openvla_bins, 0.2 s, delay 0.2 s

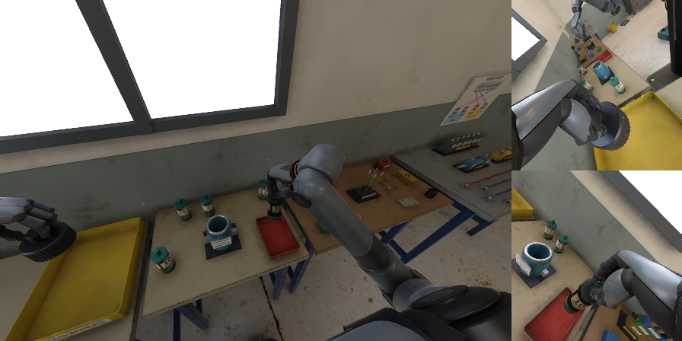R 66 74 549, -2 73 68, -53 -59 61, 5, tips 16 39 122, 25 60 124, 6 61 124, -13 57 121. L -571 165 440, 0 74 67, -92 26 -29, 30, tips 16 -24 123, 25 -68 125, 6 -72 125, -14 -63 121. Base. Camera 687, 0 -76 -64

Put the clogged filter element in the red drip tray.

130 149 146 128 128 127 0 128 128 128 128 128 128 128 128 128 128 128 128 128 128 128 128 128 128 39 128 128 128 128 128 128 128 128 128 128 128 128 128 128 128
